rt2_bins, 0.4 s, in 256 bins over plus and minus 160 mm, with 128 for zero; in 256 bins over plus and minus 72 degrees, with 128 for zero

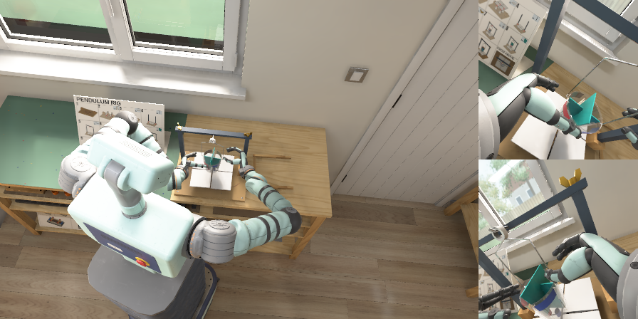R 504 -60 227, -1 97 -26, 99 4 10, 30, tips 13 18 104, 20 60 105, 5 61 105. L 441 45 192, 72 -57 -40, -49 -82 29, 81, tips 13 10 103, 20 -90 104, 6 -90 105. Base. Camera -264 -364 1486, 51 16 -84, 41 -91 7

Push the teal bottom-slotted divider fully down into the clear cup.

0 128 128 128 128 128 128 162 128 128 128 128 128 128 128 128 128 130 128 120 148 114 111 0 128 128 128 128 128 128 128 128 128 128 128 128
